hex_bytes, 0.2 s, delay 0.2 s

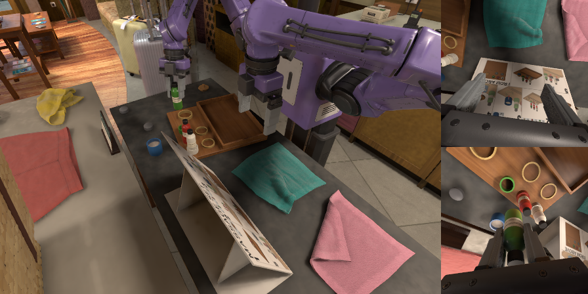R -171 459 778, -7 97 -24, 96 0 -28, 32. L 78 350 480, 0 100 0, 49 0 -87, 94. Base. Camera 673, -2 68 73, 100 2 0

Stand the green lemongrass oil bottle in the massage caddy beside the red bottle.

86F7F996D800800800AF2800800800800800800000800800800
